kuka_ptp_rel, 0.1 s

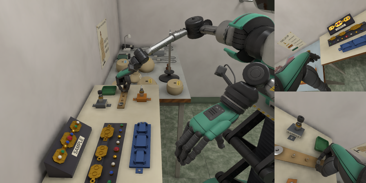R joints 101 79 -110 94 -126 52 -115, 540 -491 844, -1 0 -100, 84 -55 -1, 5, tips 15 32 124, 16 58 125, 7 44 67, -10 41 60, -21 40 54. L joints 57 55 -38 133 50 -98 55, 457 180 993, 0 0 -100, -100 0 0, 96, tips 15 12 123, 21 -106 124, 4 -106 125, -12 -107 122, -28 -104 102. Torso joints 227. Base. Camera 696 551 1388, -19 -86 -47, -97 24 -5

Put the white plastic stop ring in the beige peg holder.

R: GRIP(4.7)
R: SET_thumb({thumb_x 0.0, thumb_y -2.0, thumb_z 0.5})
R: SET_index({index_x 0.0, index_y 2.0, index_z 0.5})
